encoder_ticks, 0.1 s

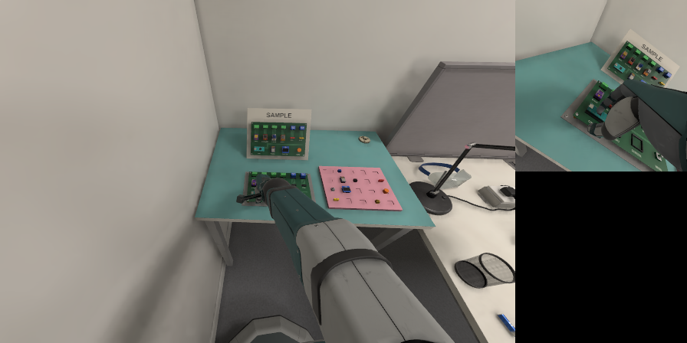R joints -94 26 101 13 16, -9 612 43, -17 6 -98, 15 99 3, 14, tips 15 26 125, 16 67 125, 6 43 74. Torso joints 477. Base. Head 83 49. Camera -51 248 606, 7 65 -76, 99 -11 0
976,2349,3199,2191,2231,14,15,26,125,16,67,125,6,43,74,477,0,0,2048,2997,2609

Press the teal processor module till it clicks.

975,2336,3178,2241,2235,16,16,26,124,14,71,126,6,44,73,476,0,0,2048,2998,2610
